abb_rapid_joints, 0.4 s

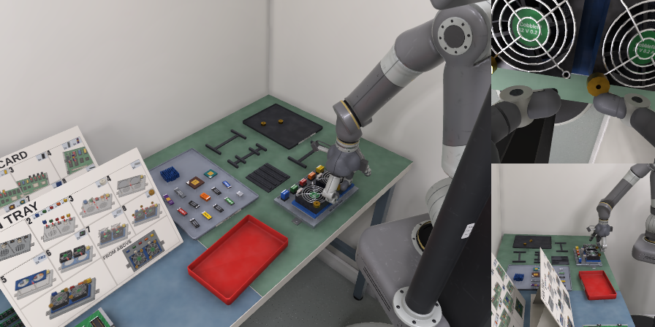R joints -67 9 -51 141 1 39 51, 372 100 71, 0 0 -100, 58 -82 0, 29, tips 0 -23 158, 30 124 157, 0 29 163, -30 125 157. Torso joints 736. Base. Camera -386 575 885, 75 -19 -63, -27 -96 -3
MoveAbsJ [-66.7,8.5,-50.6,140.9,1.5,39.4,51.4], vmax, fine, tool0;
g_MoveTo 28.7;
Set_thumb [0.0,-23.2,158.0];
Set_index [30.3,124.3,157.2];
Set_middle [0.0,28.7,162.7];
Set_ring [-30.3,124.6,156.9];
Set_torso [735.8];
Set_base [0.0,0.0,0.0];

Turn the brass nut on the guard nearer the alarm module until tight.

MoveAbsJ [-60.8,11.1,-50.2,138.6,4.3,40.7,43.0], vmax, fine, tool0;
g_MoveTo 20.4;
Set_thumb [0.0,-23.6,158.1];
Set_index [30.3,124.3,157.7];
Set_middle [0.0,20.8,158.9];
Set_ring [-30.3,124.7,156.8];
